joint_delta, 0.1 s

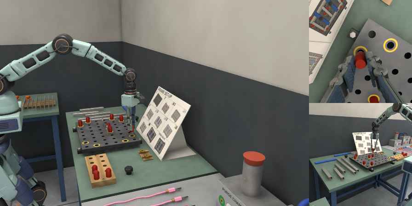R joints 17 55 5 68 -5 57 36, 640 -151 900, 0 0 -100, -74 -68 0, 23. Torso joints 390. Base. Camera 215 -1489 1454, 37 88 -29, 92 -39 -1

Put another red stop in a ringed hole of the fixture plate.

R505506507500493495503477
